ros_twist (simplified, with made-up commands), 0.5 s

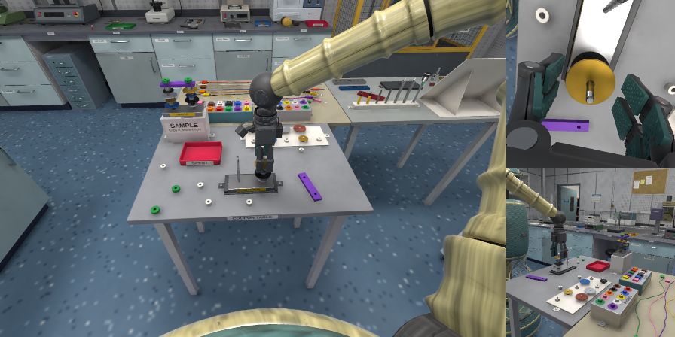R 654 -211 115, 1 0 -100, 97 -24 1, 68. Camera 130 -24 595, 70 -20 -68, -28 -96 0

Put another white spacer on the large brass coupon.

twist: {linear: {x: 0.052, y: -0.088, z: 0.071}, angular: {x: -0.01, y: 0.00, z: 0.54}}
gripper: {position: 0.035}
